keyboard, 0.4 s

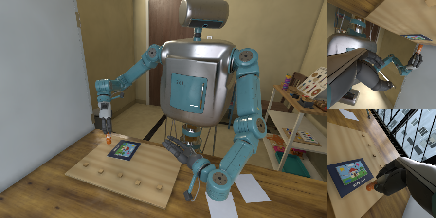R -256 427 721, 1 100 -2, 16 -2 -99, 16, tips 14 32 124, 24 62 125, 5 64 125. L 27 359 530, -84 -41 36, -23 -33 -92, 54, tips 15 -12 124, 24 -81 125, 7 -82 125. Base. Camera 1299, 1 39 92, 100 -3 0

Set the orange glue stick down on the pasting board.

R> a2 f11 w2 i1 e1 x15
